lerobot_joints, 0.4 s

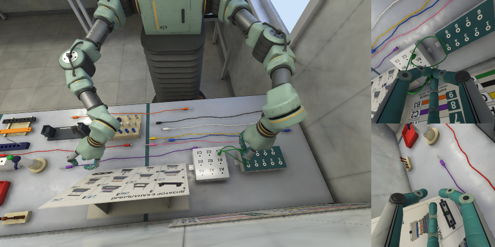R joints 82 25 -90 61 78 -112 -43, 707 -354 126, 32 -63 -71, -32 63 -71, 27, tips 0 -22 147, 19 11 146, -19 11 146. L joints 94 25 -83 42 125 -111 -34, 687 274 199, 9 -8 -99, -5 99 -8, 4, tips 0 8 142, 11 -3 143, -11 -3 143. Torso joints 350. Base. Camera 870 56 777, -45 0 -89, 1 100 0
{"right_j1.pos": 82.5, "right_j2.pos": 25.0, "right_j3.pos": -89.6, "right_j4.pos": 60.9, "right_j5.pos": 77.5, "right_j6.pos": -112.2, "right_j7.pos": -42.7, "right_grip.pos": 19, "right_thumb_x.pos": 0.0, "right_thumb_y.pos": -21.9, "right_thumb_z.pos": 146.6, "right_index_x.pos": 18.7, "right_index_y.pos": 10.9, "right_index_z.pos": 146.3, "right_middle_x.pos": -18.5, "right_middle_y.pos": 10.7, "right_middle_z.pos": 146.2, "left_j1.pos": 94.0, "left_j2.pos": 24.9, "left_j3.pos": -83.5, "left_j4.pos": 41.7, "left_j5.pos": 125.2, "left_j6.pos": -111.3, "left_j7.pos": -33.5, "left_grip.pos": 3, "left_thumb_x.pos": 0.0, "left_thumb_y.pos": 7.7, "left_thumb_z.pos": 142.1, "left_index_x.pos": 10.8, "left_index_y.pos": -3.4, "left_index_z.pos": 143.1, "left_middle_x.pos": -10.7, "left_middle_y.pos": -3.4, "left_middle_z.pos": 143.2, "t1.pos": 350.2, "forward.pos": 0.0, "left.pos": 0.0, "turn_left.pos": 0.0}

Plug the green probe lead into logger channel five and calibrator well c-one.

{"right_j1.pos": 82.6, "right_j2.pos": 25.4, "right_j3.pos": -89.7, "right_j4.pos": 62.2, "right_j5.pos": 78.0, "right_j6.pos": -113.1, "right_j7.pos": -41.7, "right_grip.pos": 19, "right_thumb_x.pos": 0.0, "right_thumb_y.pos": -22.2, "right_thumb_z.pos": 146.7, "right_index_x.pos": 18.6, "right_index_y.pos": 11.0, "right_index_z.pos": 146.2, "right_middle_x.pos": -17.9, "right_middle_y.pos": 10.0, "right_middle_z.pos": 146.0, "left_j1.pos": 94.1, "left_j2.pos": 25.9, "left_j3.pos": -83.6, "left_j4.pos": 43.6, "left_j5.pos": 125.3, "left_j6.pos": -111.3, "left_j7.pos": -32.6, "left_grip.pos": 9, "left_thumb_x.pos": 0.0, "left_thumb_y.pos": 7.4, "left_thumb_z.pos": 141.9, "left_index_x.pos": -18.2, "left_index_y.pos": 0.7, "left_index_z.pos": 123.1, "left_middle_x.pos": 18.2, "left_middle_y.pos": -0.1, "left_middle_z.pos": 124.2, "t1.pos": 350.2, "forward.pos": 31.1, "left.pos": -7.9, "turn_left.pos": -7.0}
